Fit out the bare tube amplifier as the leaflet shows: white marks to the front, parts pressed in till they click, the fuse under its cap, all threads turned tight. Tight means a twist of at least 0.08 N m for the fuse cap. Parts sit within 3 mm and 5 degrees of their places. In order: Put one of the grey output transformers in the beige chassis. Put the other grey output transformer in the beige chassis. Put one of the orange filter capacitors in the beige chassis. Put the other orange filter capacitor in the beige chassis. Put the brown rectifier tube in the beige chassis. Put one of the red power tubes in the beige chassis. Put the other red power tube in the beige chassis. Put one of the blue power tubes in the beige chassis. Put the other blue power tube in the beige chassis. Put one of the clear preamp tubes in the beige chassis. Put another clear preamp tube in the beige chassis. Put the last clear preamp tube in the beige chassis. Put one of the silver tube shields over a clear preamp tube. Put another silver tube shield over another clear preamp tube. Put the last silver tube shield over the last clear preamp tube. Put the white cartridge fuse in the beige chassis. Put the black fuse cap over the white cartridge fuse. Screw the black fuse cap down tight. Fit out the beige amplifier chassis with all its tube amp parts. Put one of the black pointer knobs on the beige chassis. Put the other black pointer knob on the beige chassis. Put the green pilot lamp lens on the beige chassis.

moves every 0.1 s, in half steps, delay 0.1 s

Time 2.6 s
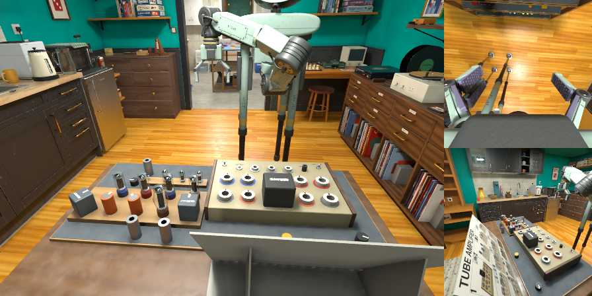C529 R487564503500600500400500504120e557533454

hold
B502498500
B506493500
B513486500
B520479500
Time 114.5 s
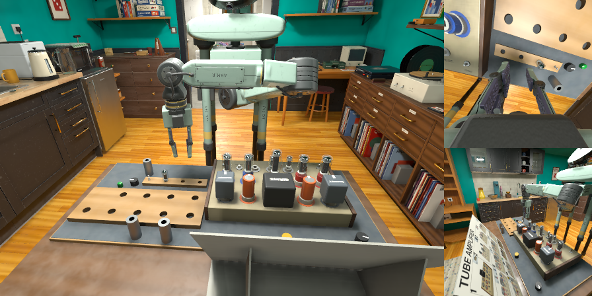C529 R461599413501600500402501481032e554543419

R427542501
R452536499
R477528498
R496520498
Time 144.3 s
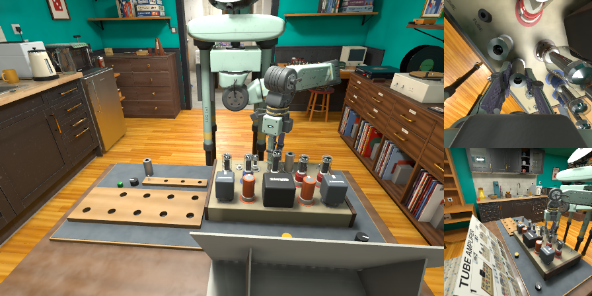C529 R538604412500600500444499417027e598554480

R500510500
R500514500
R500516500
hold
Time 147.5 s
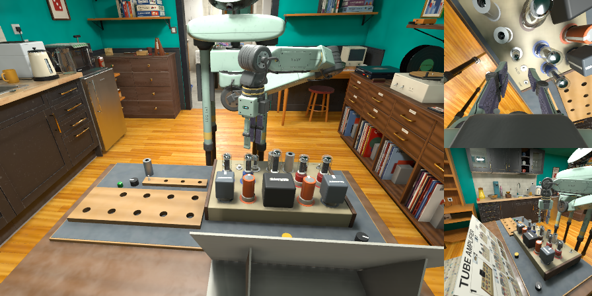C529 R517590415501600500444500417040e591542469

R376504517e446502385
R376508517e434508381
R374512518e420510380
R379514517e409518385
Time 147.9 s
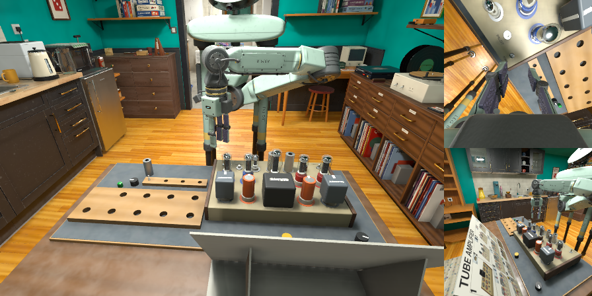C529 R491591419501600500444500417040e579539445

R377514518e398512394
R376518517e387516403
R376520517e381516417
R376524517e378506435
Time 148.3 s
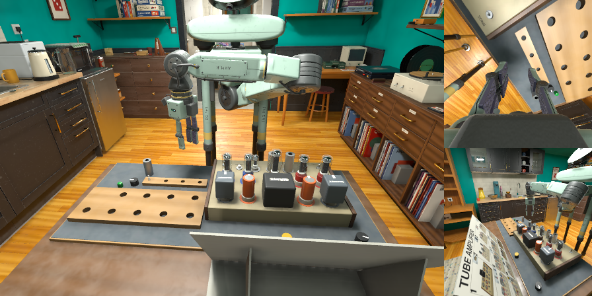C529 R464594423501600500444501417040e557541422

R380526516e378520442
R385530516e379530451
R397536513e394522467
R415538511
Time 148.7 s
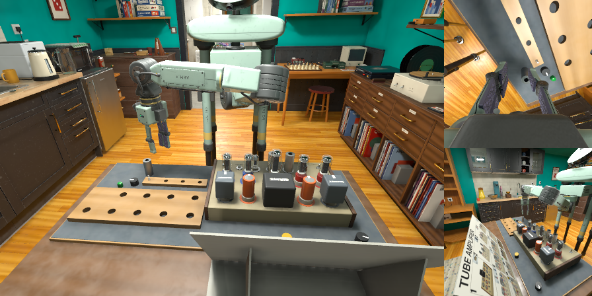C529 R439600426501600500444501417040e530545409

R443536507
R471530502
R490522499
R497512499
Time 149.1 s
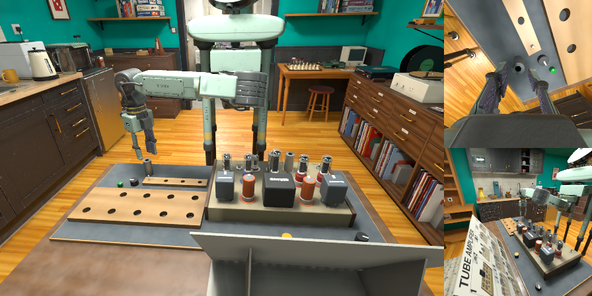C529 R429607427501600500444501417040e516548406

hold
hold
hold
R500514500
R500528500
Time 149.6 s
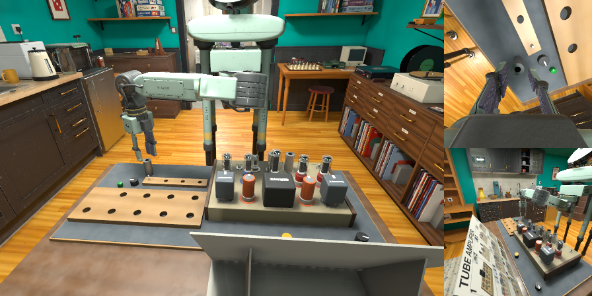C529 R429608427500600500444500417040e516548406

R501542502
R500546500
R500536500
R500522500500500500460
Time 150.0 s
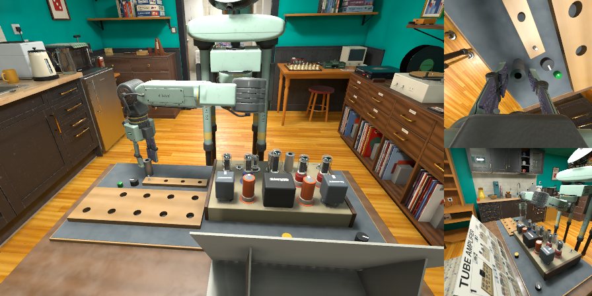C529 R429616428500600500444500417040e516552405

R500510500
hold
hold
hold
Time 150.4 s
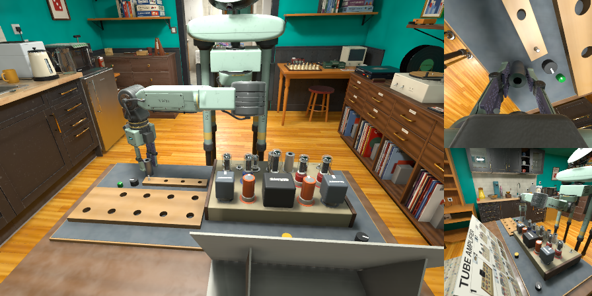C529 R429619427500600500444500417028e516553405

hold
hold
hold
R503496501
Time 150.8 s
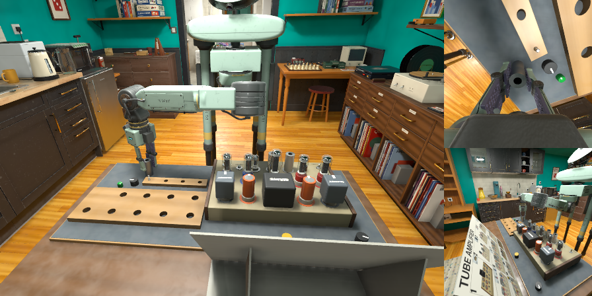C529 R429619427500600500444500417027e516553405

R507482500
R515466498
R545448493
R578438489
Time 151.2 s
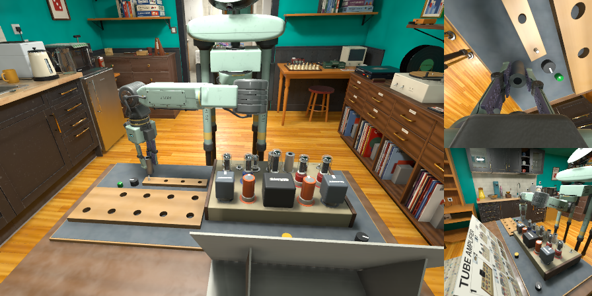C529 R430615427500600500444500417027e518552405

R601436484
R610440483
R614446482
R617450483
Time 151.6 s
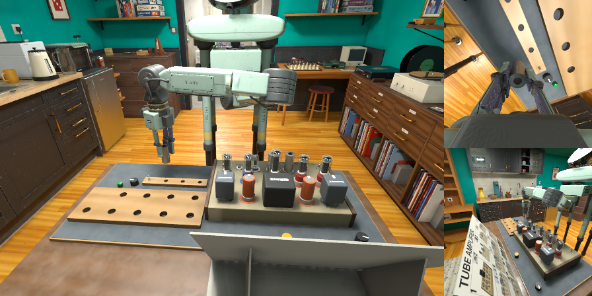C529 R450602424499600500444499417027e540547411

R619454482
R619458482
R623458482e608498585
R623460482e599490596
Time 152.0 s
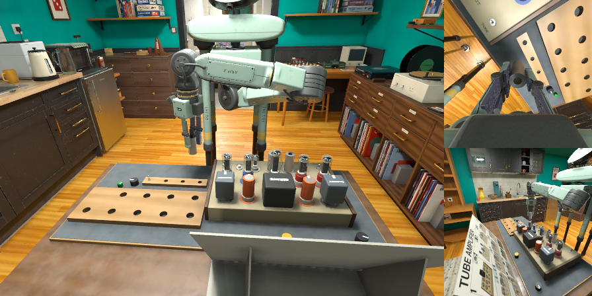C529 R475592421499600500444499417027e564550423

R623464482e589486607
R622468480e580482615
R620472481e566486612
R615480484e552486609
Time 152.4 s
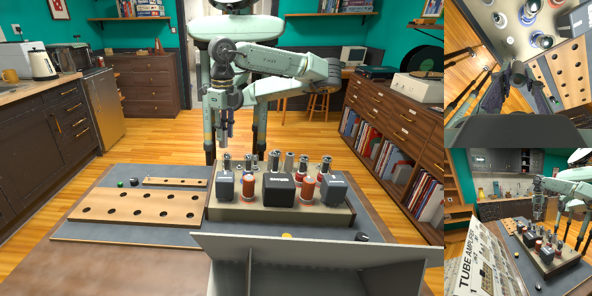C529 R501584417500600500444500417027e583547446

R599494485e537494588
R572506487e524498565
R541516491e512492542
R518520495e505490527
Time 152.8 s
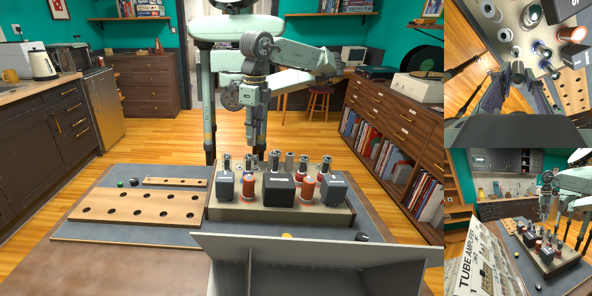C529 R522582414500600500444500417027e592546465

Re501492513
R502504499
R500500500
hold
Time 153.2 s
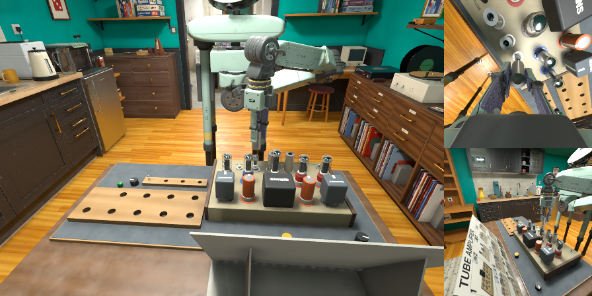C529 R525585414500600500444500417027e593545469

hold
R500506500
R500514500
R500534500
R500552500
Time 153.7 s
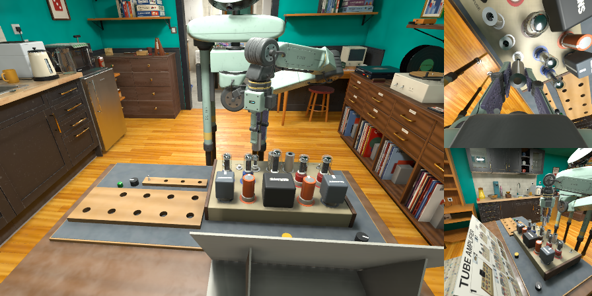C529 R525586414500600500444500417027e593545469

R500562500
R500560500
R500546500
R500530500
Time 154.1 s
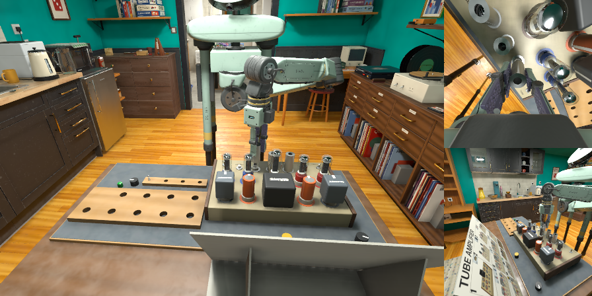C529 R525598413500600500444500417027e595551468

R500518500
R499514503
R500508500
hold
